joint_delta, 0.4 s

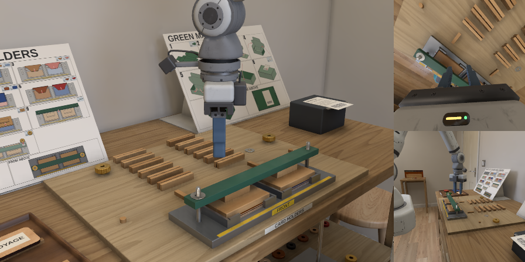R joints -15 23 123 1 34 -19, 474 111 936, 0 0 -100, 56 -83 -1, 34. Torso joints 524. Base. Camera 101 644 1191, 59 -74 -33, -79 -62 -2

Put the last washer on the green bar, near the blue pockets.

R648523463493516828500
